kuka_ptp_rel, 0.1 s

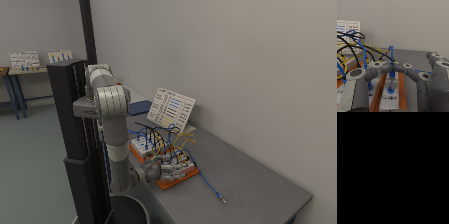R joints 56 83 2 109 -72 -101 110, 449 -75 987, 67 74 -3, 74 -67 0, 0, tips 0 -13 158, 30 95 176, 0 8 161, -30 95 176. Torso joints 996. Base. Camera 556 -867 1619, -15 90 -41, 98 17 3

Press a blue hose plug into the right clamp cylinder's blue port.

; hold
